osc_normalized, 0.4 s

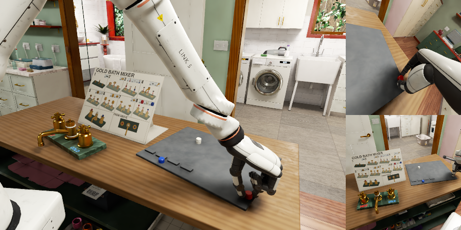R 346 -557 32, 0 0 -100, 9 -100 0, 7, tips 21 44 177, 22 83 178, 9 62 103, -14 58 91, -31 56 83. Base. Camera -191 -369 464, 93 6 -36, 8 -100 2

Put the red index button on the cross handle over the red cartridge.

[0.002, 0.002, 0.036, 0.000, 0.000, 0.000, 1.00, 0.000, 0.020, -0.006, 0.002, -0.014, 0.000, 0.001, 0.003, -0.032, 0.001, 0.006, -0.031, 0.003, 0.006, -0.021, 0.000, 0.000, 0.000]
